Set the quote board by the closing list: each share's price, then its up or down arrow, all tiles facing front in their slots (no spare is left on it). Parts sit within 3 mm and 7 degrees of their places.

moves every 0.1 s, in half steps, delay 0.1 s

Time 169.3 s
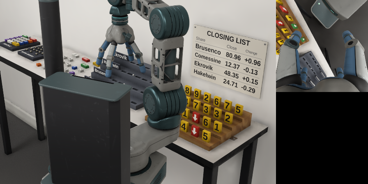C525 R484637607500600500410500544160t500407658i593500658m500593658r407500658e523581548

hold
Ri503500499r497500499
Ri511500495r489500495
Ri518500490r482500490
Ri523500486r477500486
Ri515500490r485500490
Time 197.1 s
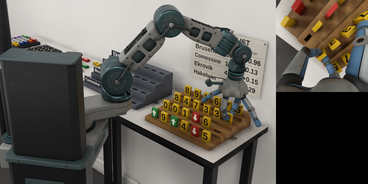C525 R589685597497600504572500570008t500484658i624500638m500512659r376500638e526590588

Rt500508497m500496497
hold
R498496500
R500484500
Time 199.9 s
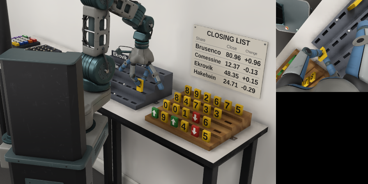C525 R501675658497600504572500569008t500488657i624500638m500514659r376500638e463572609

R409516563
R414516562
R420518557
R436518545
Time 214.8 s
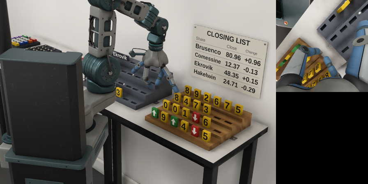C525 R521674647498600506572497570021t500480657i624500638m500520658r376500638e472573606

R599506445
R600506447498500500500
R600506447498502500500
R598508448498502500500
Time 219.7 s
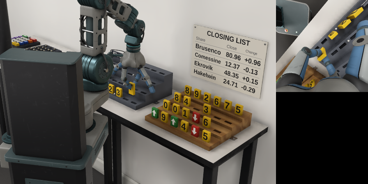C525 R493680659497600504572500569008t500486658i624500638m500513658r376500638e461572609

R485524509
R496520503
hold
hold
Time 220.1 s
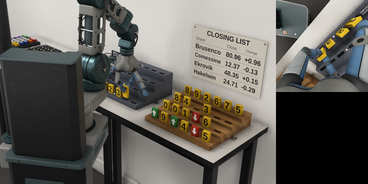C525 R488685662497600504572500569008t500486658i624500638m500513658r376500638e461572613

hold
hold
hold
R502500500
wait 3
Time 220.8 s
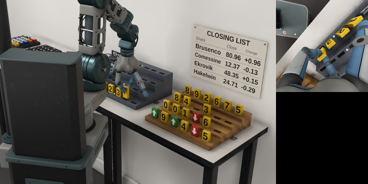C525 R488685661496600504572500569008t500486658i624500638m500513658r376500638e461572613

R500504500
R498510502
R498514502
R500516500
R500518498
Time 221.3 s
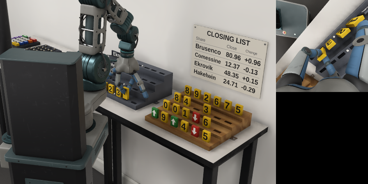C525 R488687662496600504572500569008t500486658i624500638m500513658r376500638e462573615

R500518500
R500512500
R500504500
hold
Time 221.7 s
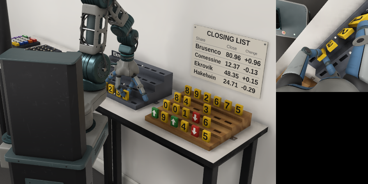C525 R488690662496600504572500570008t500486658i624500638m500513658r376500638e463573617

hold
R500500500t500501500m500499500
R500502500t500499500m500499500
Rt500498500m500502500
Rt500496499m500504499
Rt500493500m500508499
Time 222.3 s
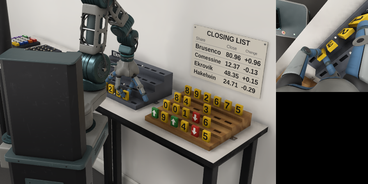C525 R488691662496600504572500569011t500484658i624500638m500514659r376500638e463573617

Rt500495500
Rt500498500m500504499
R500498500t500501500
R500486500
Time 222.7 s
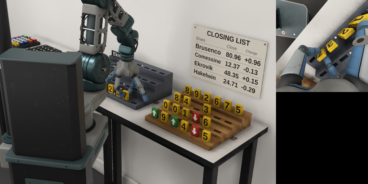C525 R488691662496600504572500569023t500479658i624500638m500521658r376500638e463573617

R504472497m500499500
R515466483
R530466465
R547474442
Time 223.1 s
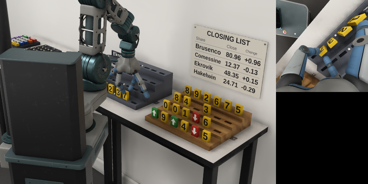C525 R490685659497600504572500569021t500480658i624500638m500520657r376500638e462572613

R560484425
R567492419
R569498419
R571500416
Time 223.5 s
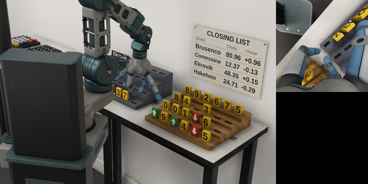C525 R503682644496600505572499570021t500480658i624500638m500520657r376500638e463572603

R569502415
R569502417
R569502419
R569500419
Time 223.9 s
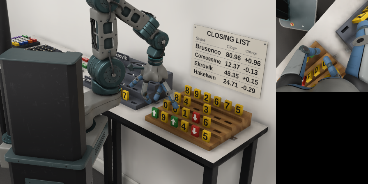C525 R518682626496600505572500570021t500480658i624500638m500520657r376500638e470572597

R569500417
R569500417
R569502417
R569502417
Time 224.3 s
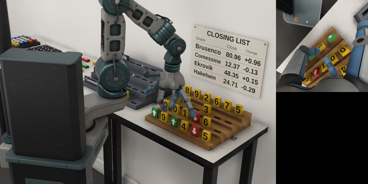C525 R533682608496600504572500570021t500480658i624500638m500520657r376500638e480572592

R569502417
R567502419
R566504422
R555510436
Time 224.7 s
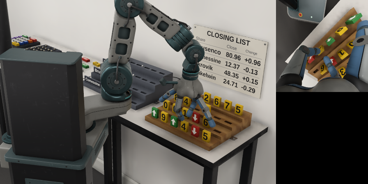C525 R548683591496600504572500570021t500480658i624500638m500520657r376500638e492573585

R540518453
R520526476
R507532493
R500528500
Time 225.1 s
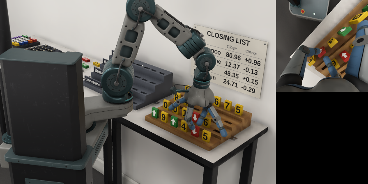C525 R555687582496600504572500570021t500480658i624500638m500520657r376500638e502575580

R498520500
R498510500
hold
hold
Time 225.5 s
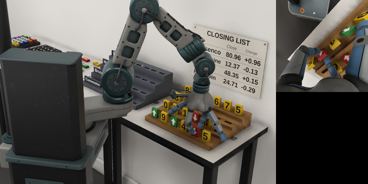C525 R555691582496600504572500570021t500480658i624500638m500520657r376500638e505576580

hold
hold
hold
R498500500
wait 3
Rt500506500m500494500
hold
Rm500494500
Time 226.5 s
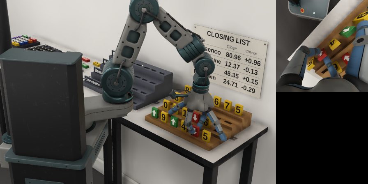C525 R555691582496600504572500569016t500483658i624500638m500517657r376500638e505576580

Rm500495500
Rt500501500m500496500
Rt500503499m500494499
Rt500504499m500493499
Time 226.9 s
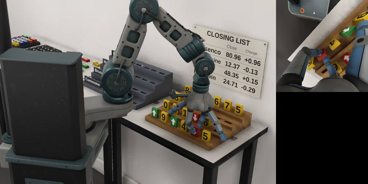C525 R555691582496600504572500569009t500485658i624500638m500513658r376500638e505576580

Rt500505498m500493498
Rt500506497m500492497
Rm500492495
Rt500507496m500494496
hold
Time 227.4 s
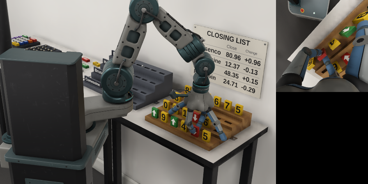C525 R555691582496600504572500570008t500486658i624500638m500512659r376500638e505576580

R500498500
R500486500
R500470500
R500450500
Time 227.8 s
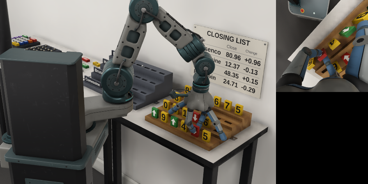C525 R555690582496600504572500569008t500487657i624500638m500514659r376500638e504576580

R496434503
R487422517
R472422534
R453444558
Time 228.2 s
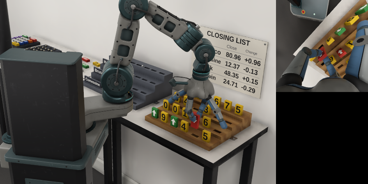C525 R554677584497600504572499569008t500487657i624500638m500514659r376500638e494573581

R438472576
R429494585
R429508585
R429514585
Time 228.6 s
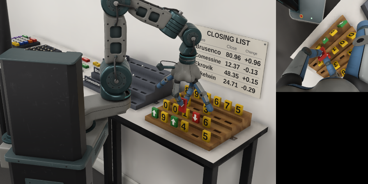C525 R541669598497600504572500569008t500487657i624500638m500514659r376500638e479572587

R429516585
R429514585
R429514585
R431514585
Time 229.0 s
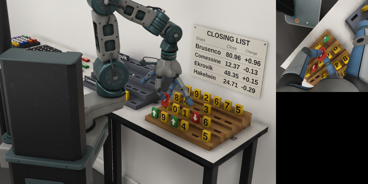C525 R526672616497600504572500569008t500487657i624500638m500514659r376500638e469572592

R431514585
R429516585
R431516585
R436518578
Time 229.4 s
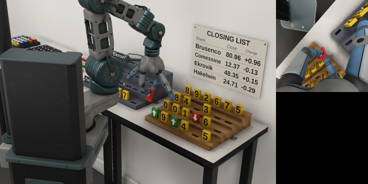C525 R511675635497600504572500569008t500487657i624500638m500514659r376500638e463572597

R443522571
R456524556
R469526537
R485526517
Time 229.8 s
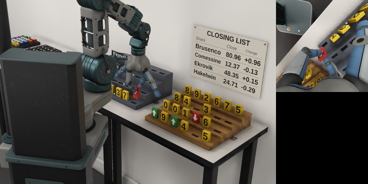C525 R499680650497600503572500569008t500487657i624500638m500514659r376500638e462572605

R495524505
R500514500
hold
hold
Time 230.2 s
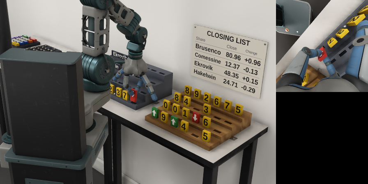C525 R497685652496600504572500569008t500487657i624500638m500514659r376500638e464572608

hold
R500504500504500497500
R500506500505500495500
R500508500507502493500
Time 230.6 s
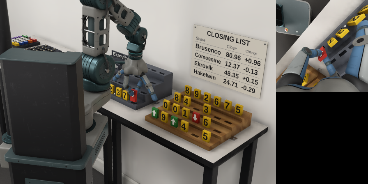C525 R497685652497600505572499569008t500487657i624500638m500514659r376500638e463572608

R500508498507502493500e483500497
R500512498505500495500e485502507
R500514500e495502515
R500518502e502502520
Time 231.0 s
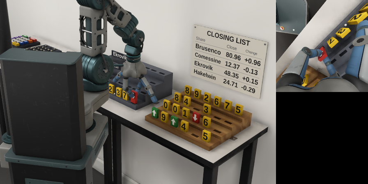C525 R497687652502600509572492569008t500487657i624500638m500514659r376500638e461572608

R500518500e506502519
R500512498e504502511
hold
hold
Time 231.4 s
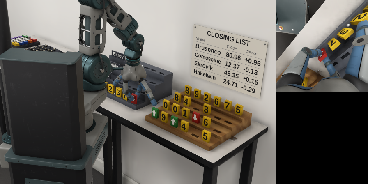C525 R497691652502600510572492569008t500487657i624500638m500514659r376500638e461572611

Rt500499501m500498499
R500502502t500499500m500499500
Rm500501500
Rt500498499m500503500
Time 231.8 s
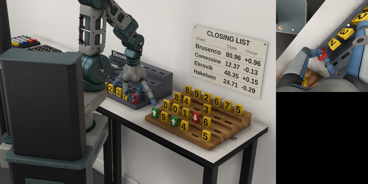C525 R497691652502600510572492569009t500486657i624500638m500514659r376500638e461572611

Rt500496500m500505500
Rt500493500m500507499
Rt500496501m500504499
hold
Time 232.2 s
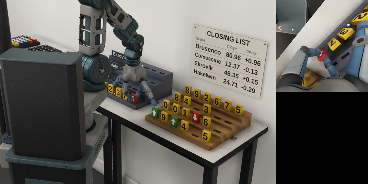C525 R497691652502600510572492569018t500482657i624500638m500519659r376500638e461572611

Rm500500499
R500492500e486500503
R500478500e473500497
R502462500e465498491
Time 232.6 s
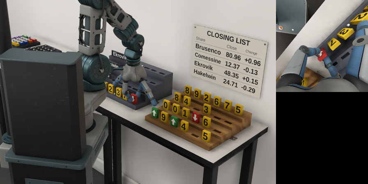C525 R497690652502600510572492569021t500480658i624500638m500520657r376500638e460572611

R508448498498500500500e463498487
R529440494496500503500e481500487
R555440491e511500492
R583454486496500503500e541500502
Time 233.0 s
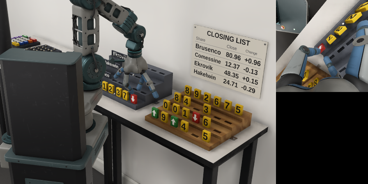C525 R499680652501600509572493569021t500480658i624500638m500520657r376500638e454572609

R596474483497500505500
R602492482497500505500
R604502481496500503500
R604508481
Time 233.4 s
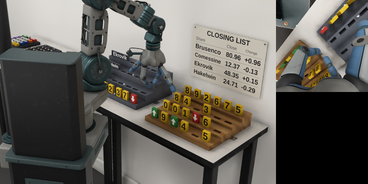C525 R518673648498600507572497569021t500480658i624500638m500520657r376500638e466573610

R603512484498500500500
R585520485498500502500
R561530490498500500500
R534534495
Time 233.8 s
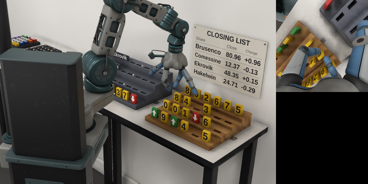C525 R539676645496600504572500569021t500480658i624500638m500520657r376500638e485576613

R514534497
R502530498
R500522500
R498514502500500500500
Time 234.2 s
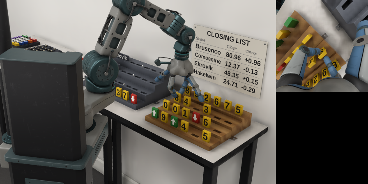C525 R544683644496600504572500570021t500480658i624500638m500520657r376500638e492579615

R498506500
hold
hold
Rt500502500m500497500
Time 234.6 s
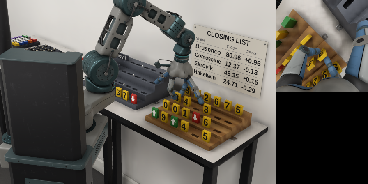C525 R544685644496600504572500570021t500480658i624500638m500520657r376500638e492579615

Rt500506500m500494500
hold
Rm500494500
Rm500495500
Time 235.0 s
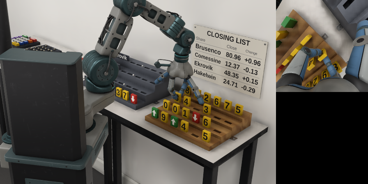C525 R544685644496600504572500570011t500485658i624500638m500516657r376500638e492579615

Rm500495500
Rt500502499m500494500
Rt500503499m500493499
Rt500504498m500492498
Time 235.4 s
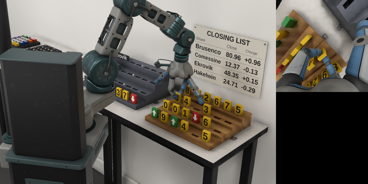C525 R544685644496600504572500570009t500485658i624500638m500513659r376500638e492579615

Rt500505498m500491496
Rt500506497m500494497
hold
hold
R500486500
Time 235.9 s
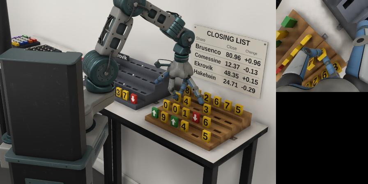C525 R544685644496600504572500570008t500486658i624500638m500513659r376500638e492579615

R500470500
R495448503
R486436511
R461436530
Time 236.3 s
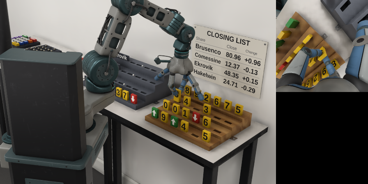C525 R543679644496600504572500569008t500486657i624500638m500513659r376500638e489578614

R438448547
R421470563
R414490568
R412502569
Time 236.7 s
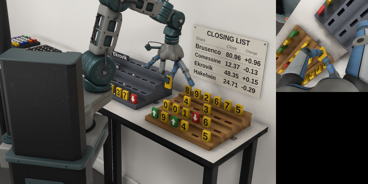C525 R532668653497600504572500569008t500486657i624500638m500513660r376500638e478575614

R412506569
R410510569
R410510569
R412508569
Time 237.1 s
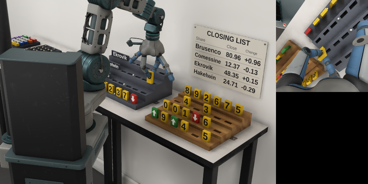C525 R512669668497600504572500569008t500486657i624500638m500513660r376500638e468574619

R412508569
R412510569
R412510569
R417510564
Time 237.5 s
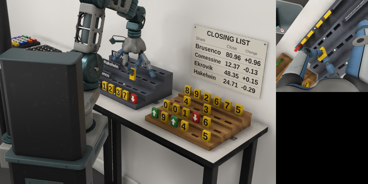C525 R493671683497600503572500569008t500486657i624500638m500513660r376500638e460575625

R422510558
R438512547
R456514535
R479520518
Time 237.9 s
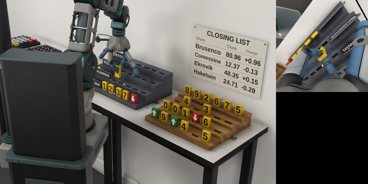C525 R477673695497600503572500569008t500486657i624500638m500513660r376500638e454577632

R493522505
hold
R500504500
hold
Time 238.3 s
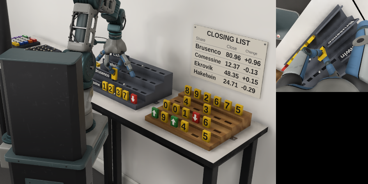C525 R474677697496600504572500569008t500486657i624500638m500513660r376500638e454578635

hold
hold
hold
R500504500504500497500
R500510502507500493500
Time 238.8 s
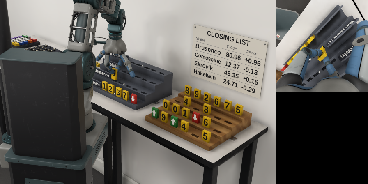C525 R474677697497600504572500569008t500486657i624500638m500513660r376500638e454578635

R500514500507500495500
R500516500
R502518500
R502518500
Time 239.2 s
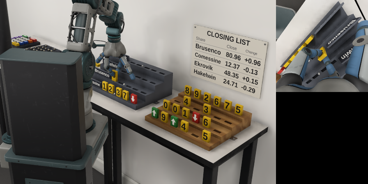C525 R474681697499600508572495569008t500486657i624500638m500513660r376500638e453578634

R500512500
hold
hold
hold
R500500500t500500501m500499499
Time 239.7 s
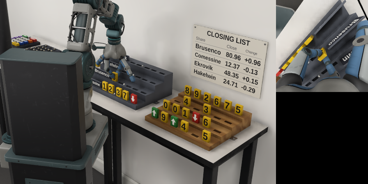C525 R474683697499600508572495569008t500486657i624500638m500513660r376500638e453579636

R500502500t500501500m500501500
Rt500498500m500502500
Rt500496499m500504500
Rt500491500m500509499
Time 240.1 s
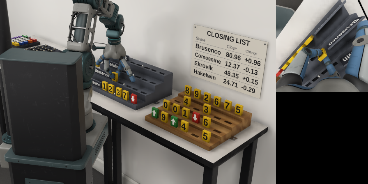C525 R474683697499600508572495569011t500485658i624500638m500515660r376500638e453579636

Rt500493500m500507499
Rt500498500m500503498
R500498500
R502484500
